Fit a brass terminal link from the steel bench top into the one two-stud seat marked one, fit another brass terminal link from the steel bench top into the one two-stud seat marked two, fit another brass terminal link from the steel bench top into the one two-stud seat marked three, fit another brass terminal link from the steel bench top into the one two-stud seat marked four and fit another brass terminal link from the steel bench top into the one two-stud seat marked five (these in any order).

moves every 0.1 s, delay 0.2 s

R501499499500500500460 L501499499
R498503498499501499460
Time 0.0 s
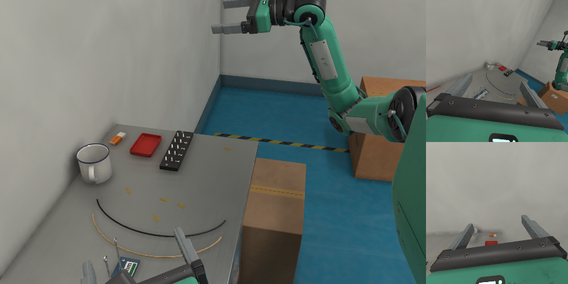C536 R503587503406518529525481595110e598657502 L474610341467519592592487536110e535664239

R493510496498502497460
R485520493496503495467
R477531490494505492500
R474538487493506490500
R474541484492506490500
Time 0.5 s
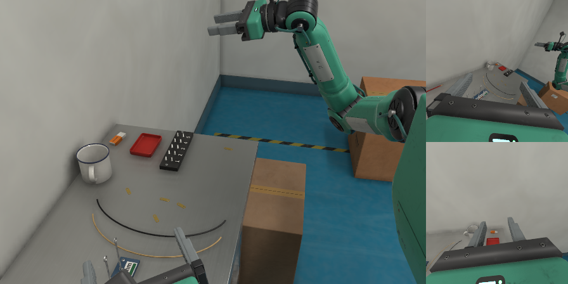C536 R497593501408525531528484595049e598656502 L474610341467519592592487536110e535663239

R477540481492506490500
R479540478492506490500
R482540475493506490500
R484541472492506489500
R487541470492506489500
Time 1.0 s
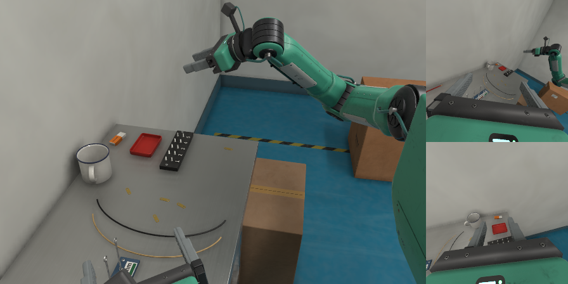C536 R484616492419546536537492593049e593649506 L474610341467519592592487536110e535663239

R489540468492506489500e466513488
R492539465492505489500e467512487
R495538463492505490500e472499493
R499537463492506490500e475492496
R502536462491506489500e474492495 L502499499
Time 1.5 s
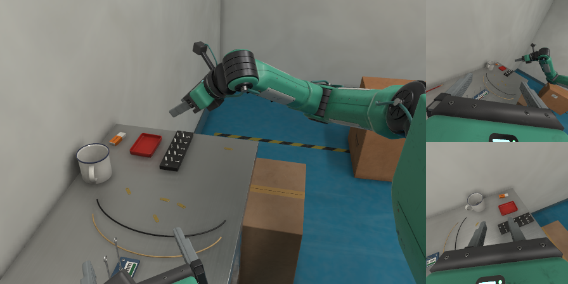C536 R477638475435566537546497588049e578650503 L474610341467519592592487536110e535663239

R504536460491506489500e473493493
R505536460492506489500e474495492
R505537463492506489500e475495491
R504538466492506489500e477495492
R502536473493505492500e482500491
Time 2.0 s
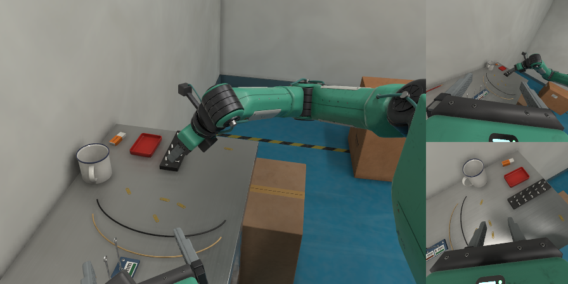C536 R478658455453582533557500582049e565646500 L474610341467519592592487536110e535663239

R500531480496502496500e490508490
R499524487498500498500
R499516492499500499500
R500508496
R501502498
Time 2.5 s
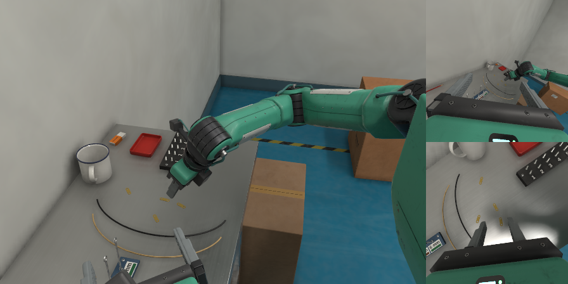C536 R477676443464589528561500579049e557647496 L474610341467519592592487536110e535663239

hold
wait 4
R501498500
hold
hold
hold
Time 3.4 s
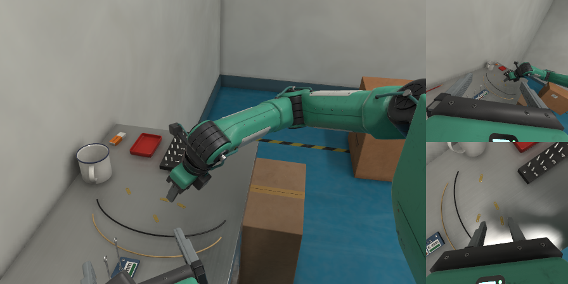C536 R477677443464589528562500579049e557648495 L474610341467519592592487536110e536663239

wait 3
R501504501500500500471
R501510503
R501516506
R501520507
R501519506
R501516504
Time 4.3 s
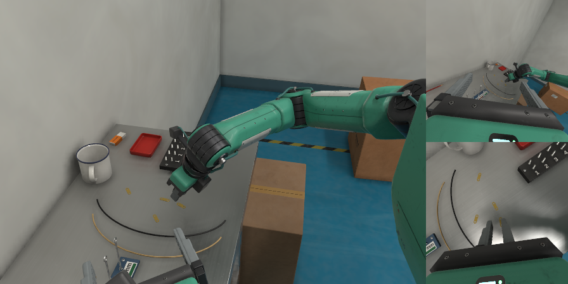C536 R477681444464589528562500579020e559649496 L474610341467519592592487536110e535663239

R501510502
R501506500
R501504500
R501504500
hold
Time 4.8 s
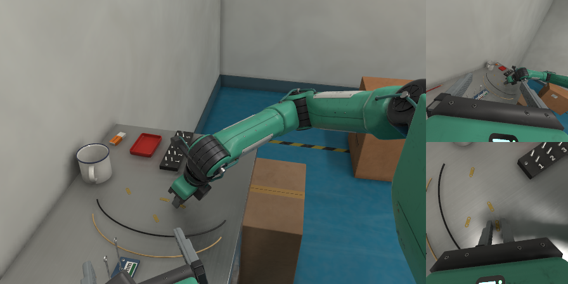C536 R477689446464589528562500579020e562650497 L474610341467519592592487536110e535663239

hold
R500501500500500500487
hold
hold
R500501499
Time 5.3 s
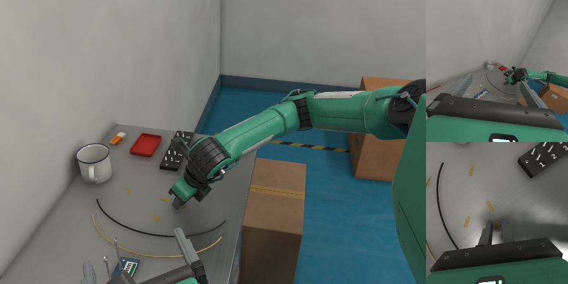C536 R477690447464589528562500579010e562651497 L474610341467519592592487536110e535663239

hold
R501501500500500500497
R501501500500500500504
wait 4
R506502504500499500500
R511502509500497500500
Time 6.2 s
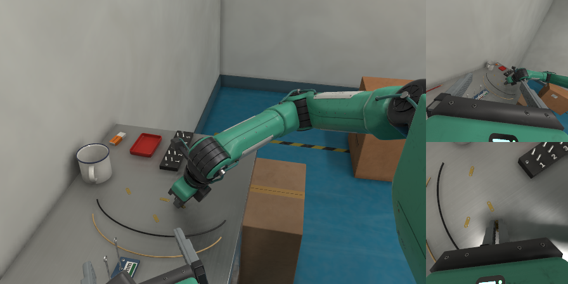C536 R477690446464589528561500579008e562651496 L474610340467519592592487536110e535663239

R519502515500495500500
R526502521500493500500
R530502525499491500500
R532502527499490500500
R532502526500491500500
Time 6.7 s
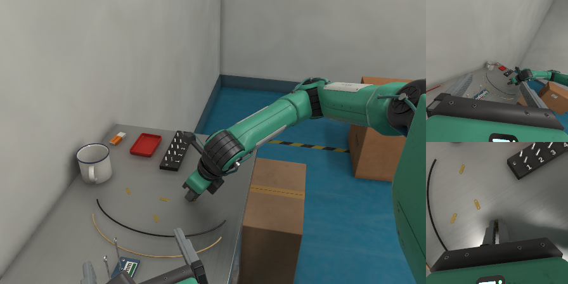C536 R487690455461589525553500585008e576641506 L474610340467519592592487536110e535663239

R532502526500491500500
R532502526500491500500
R533502526500491500500
R534502525500491500500
R534502524499491499500
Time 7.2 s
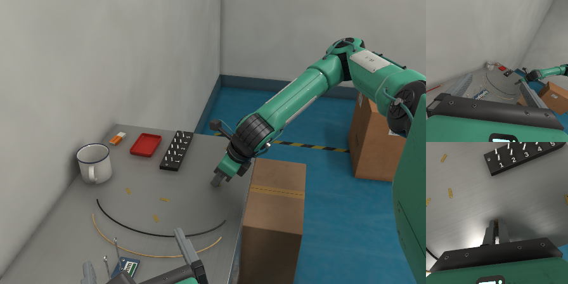C536 R502690468457588519539500592008e593621515 L474610341467519592592487536110e536663239

R532502519499492499500
R531502515500492500500
R527502508500494501500
R522502504499496499500
R517502500499498499500
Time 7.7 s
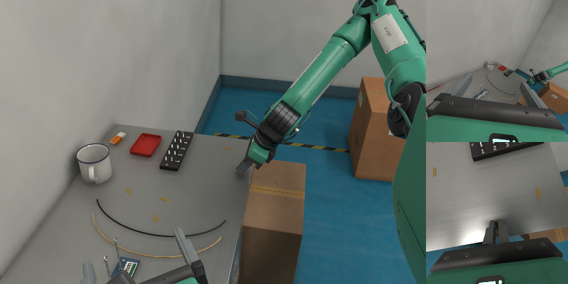C536 R519689478454588512524499597008e606590515 L474610341467519592592487536110e536664239

R510502499
R505502499
R502502499500500500500
hold
R501502499
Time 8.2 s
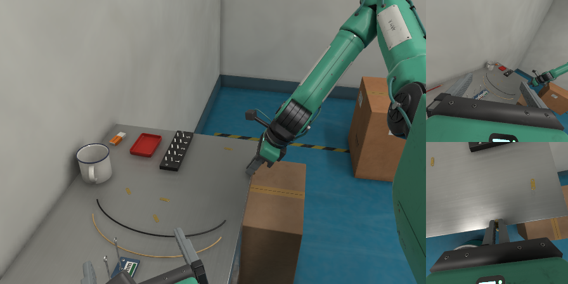C536 R525689479454588510522500598008e609582514 L474610341467519592592487536110e535663239

hold
R500501499
R500500499
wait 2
R501499500
hold
R500499499
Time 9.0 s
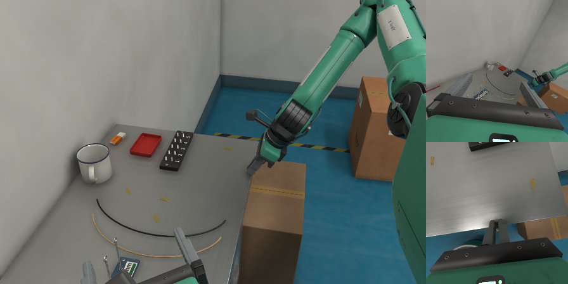C536 R525690479454588510522500598008e609582514 L474610341467519592592487536110e535663239

hold
R500499499500500500510
R501499499500500500506
hold
hold
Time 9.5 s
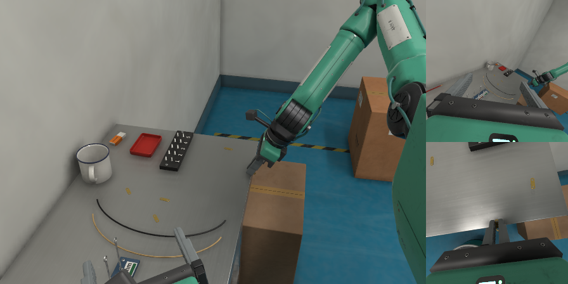C536 R525690479454588510522500598016e609582514 L474610341467519592592487536110e535663239

hold
R502499499
R503499498
R504499498
R503501499
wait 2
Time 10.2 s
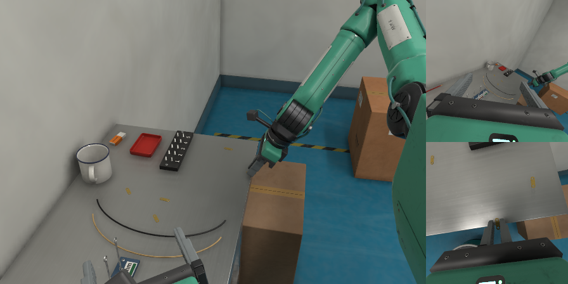C536 R526690478454588510522500598014e609581513 L474610341467519592592487536110e535663239

R502499499500500500493
hold
hold
hold
R500499500500500500497
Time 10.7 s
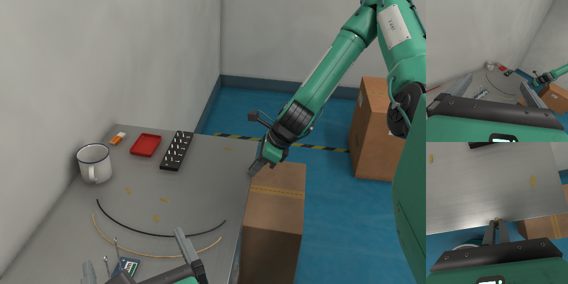C536 R526690478454588510522500598009e609581513 L474610341467519592592487536110e535663239

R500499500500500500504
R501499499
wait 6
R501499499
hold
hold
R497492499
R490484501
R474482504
